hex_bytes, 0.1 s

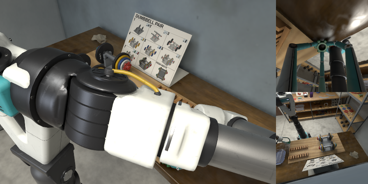R 119 769 475, -29 95 12, -47 -3 -88, 35, tips 0 -24 198, 21 12 199, -20 12 199. Base. Camera 797, 0 66 75, 100 0 0

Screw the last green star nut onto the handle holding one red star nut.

7A380B6D3800800800E2B800800800800800800800800800800800800
